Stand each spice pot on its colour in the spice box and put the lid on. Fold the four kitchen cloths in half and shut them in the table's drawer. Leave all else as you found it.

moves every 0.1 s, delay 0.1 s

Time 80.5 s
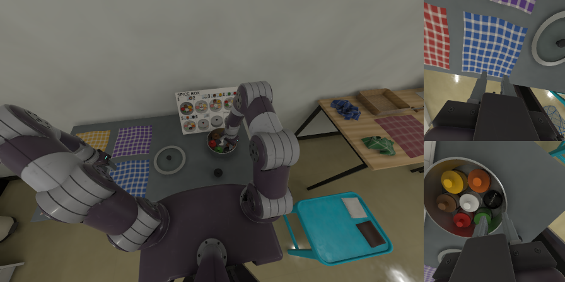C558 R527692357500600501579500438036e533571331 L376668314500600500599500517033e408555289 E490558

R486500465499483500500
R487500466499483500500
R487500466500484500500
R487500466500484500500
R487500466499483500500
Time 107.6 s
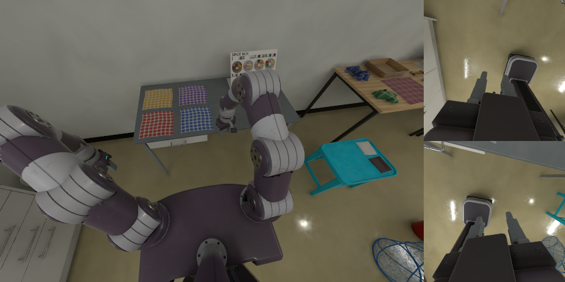C558 R522669368500600500585500552050e531558324 L377669315500600500599500517033e408556289 E490558

B489512500
B493508500
hold
hold
hold
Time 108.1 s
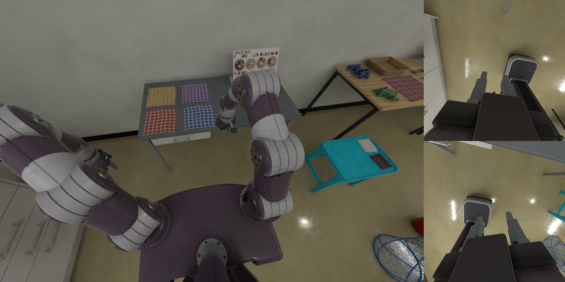C558 R522669368500600500585500552050e532558325 L377669315500600500599500517033e409556290 E490558

hold
hold
hold
R501502499 L501502499
R501509500e500510501 L501508500e500510501
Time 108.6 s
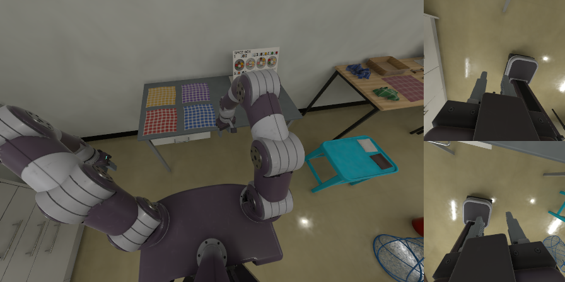C558 R521669368500600500585500552050e532559325 L376669314500600500599500517033e408556289 E490558

R501517500e500518500 L501516500e500518500
R501524499e500524501 L501523499e500524501
R501526499e500525502 L501525499e498525502
R501524499e500524502 L501525499e498524502
R501520499e500521500 L501520499e500521500
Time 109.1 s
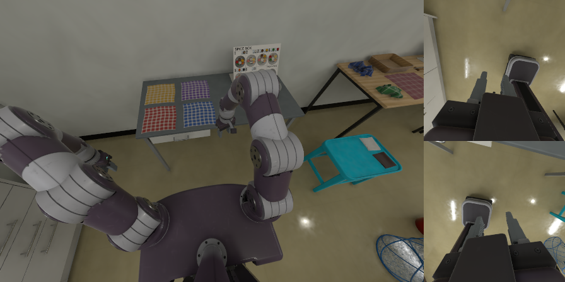C558 R521671368500600500585500552050e532561325 L376671314500600500599500517033e407558290 E490558

R501520499e500521500 L501519499e501521500
R501520499e500522500 L501519499e501521500
R501518499e500520499 L501518499e501520500
R501513499e501517498 L501513499e503517498
R501506499 L501505499
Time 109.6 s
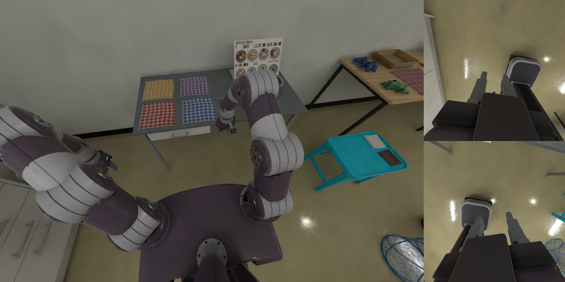C558 R521670368500600500585500552050e532560325 L376670314500600500599500517033e408557289 E490558

hold
hold
R501500499
hold
L501500501
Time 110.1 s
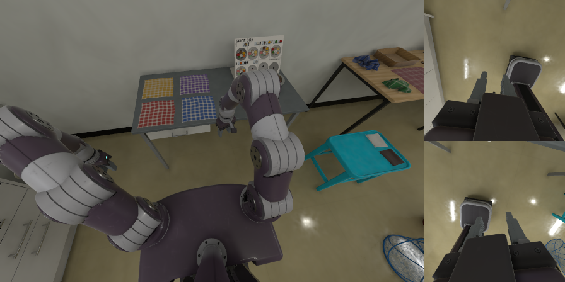C558 R521669368500600500585500552050e532558325 L376669314500600500599500517033e408556289 E490558

L503504504501503502500
L505509509503506504500
L507514515505510505500
L508518520506512507500
L510520522506513508500
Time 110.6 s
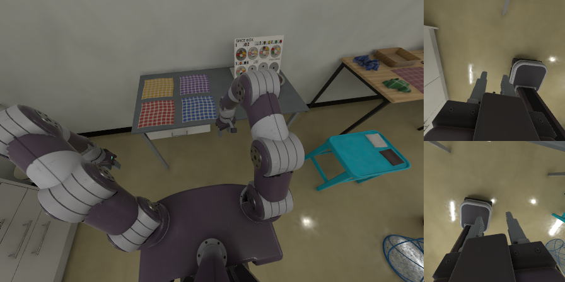C558 R521669368500600500585500552050e532558325 L378675321493600506600507505033e409559293 E490558

L512521523507514508500
L513520523507515508500
L514520523507515508500
L515519523508514508500
L516519523508514509500
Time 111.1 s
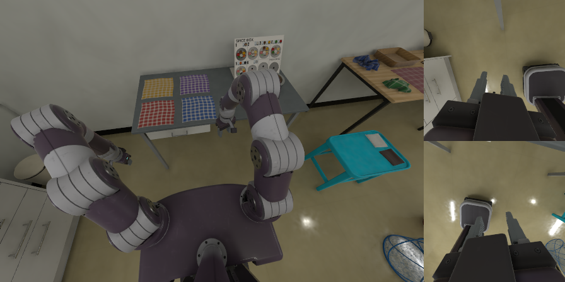C558 R521669368500600500585500552050e532558324 L384686333482596521596522481033e412567301 E490558

L517518523507514509500
L517517523507515509500
L518517523508515509500
L518516523508514508500
L519516523508514508500
